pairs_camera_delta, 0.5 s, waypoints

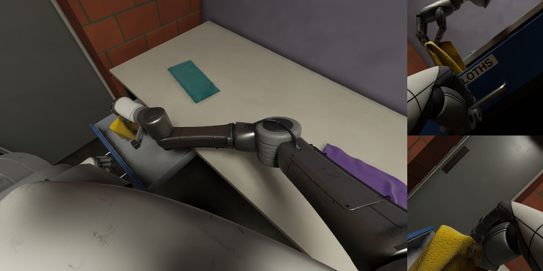R -308 -77 660, -40 9 91, -73 -63 -26, 0, tips 19 50 131, 24 67 136, 6 66 136, -11 60 131. L -401 143 750, 38 14 92, -60 79 13, 0, tips 19 -50 131, 19 -59 135, 6 -54 133, -11 -57 131. Base. Head 22 58. Camera 1431, 0 -53 -85

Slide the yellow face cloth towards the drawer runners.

R: position x=+0 y=+0 z=+0 rotation rx=+0.0 ry=-0.1 rz=+0.0 grip=-1 thumb thumb_x=+2 thumb_y=+21 thumb_z=-11 index index_x=-2 index_y=-21 index_z=-8 middle middle_x=+1 middle_y=-10 middle_z=-4 ring ring_x=+0 ring_y=+0 ring_z=+0 | L: position x=-1 y=+0 z=-1 rotation rx=+0.1 ry=+0.0 rz=-0.2 thumb thumb_x=+2 thumb_y=-23 thumb_z=-12 index index_x=+3 index_y=+19 index_z=-8 middle middle_x=+0 middle_y=+4 middle_z=-2 ring ring_x=+0 ring_y=+4 ring_z=-2 | base forward=+0 left=+0 turn_left=+0.0
